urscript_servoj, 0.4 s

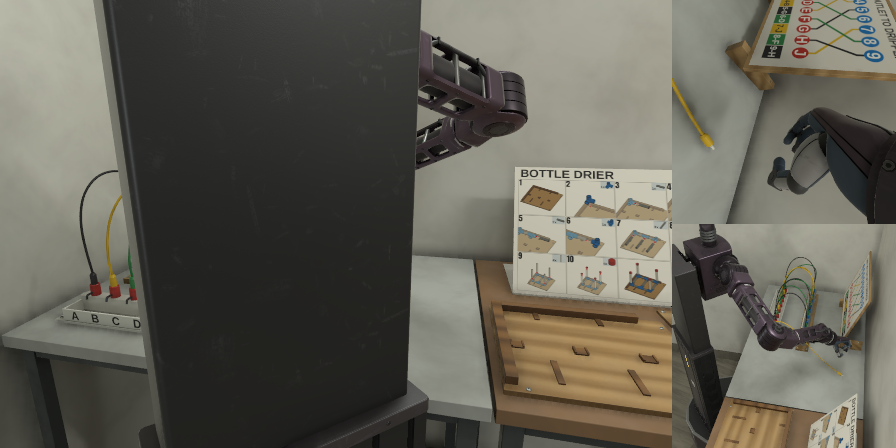R joints -26 74 0 99 22 -31 16, 415 -509 149, 16 -55 -82, 96 27 0, 12, tips 14 22 90, 14 57 92, 6 36 62, -8 34 55, -18 33 50. Torso joints 792. Base. Camera -447 138 420, 83 -48 -27, -50 -86 -1
servoj([-0.4506, 1.2953, -0.0006, 1.7303, 0.3801, -0.5492, 0.2790])
rq_move(218)
set_thumb([0.014, 0.022, 0.090])
set_index([0.014, 0.057, 0.092])
set_middle([0.006, 0.036, 0.062])
set_ring([-0.008, 0.034, 0.055])
set_little([-0.018, 0.033, 0.050])
set_torso([0.792])
set_base([0.000, 0.000, 0.0000])

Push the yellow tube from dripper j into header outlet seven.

servoj([-0.2715, 1.1556, -0.1703, 1.5846, 0.3145, -0.4831, 0.1917])
rq_move(217)
set_base([0.000, 0.000, 0.0001])
